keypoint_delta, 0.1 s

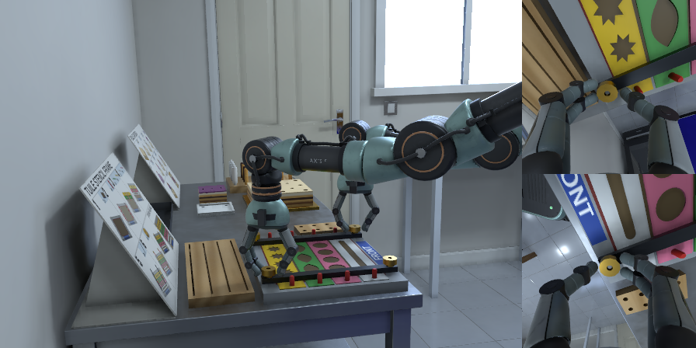R 230 392 1243, 0 100 0, -98 0 19, 31, tips 0 -25 146, 12 23 146, -12 24 147. L 4 392 974, 0 100 0, 95 0 -33, 31, tips 0 24 145, 12 -24 146, -12 -24 147. Base. Camera 450, -1 20 98, 100 3 0

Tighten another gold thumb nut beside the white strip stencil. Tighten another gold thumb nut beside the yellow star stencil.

R500499501493501524505500474t500500500i500500500m500499500 L500500501504500527492499473t500499500i500500500m500500500 B500500500
